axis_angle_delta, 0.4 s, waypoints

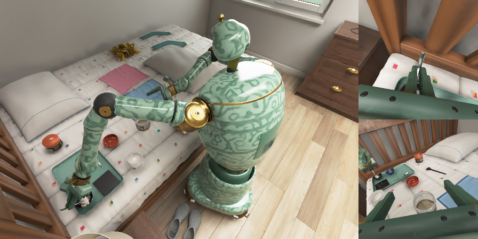R 502 213 211, 35 88 -32, 93 -37 0, 110. L 295 793 96, -20 70 -68, 97 26 -1, 7. Base. Camera -158 587 923, 48 -44 -76, -65 -76 2

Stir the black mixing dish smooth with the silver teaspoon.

right position: 0.0 0.0 0.0
left position: -1.7 -0.6 2.4; rotation: 0.99 0.06 0.12 3.9; gripper: 0.0
base: 0.0 0.0 0.0
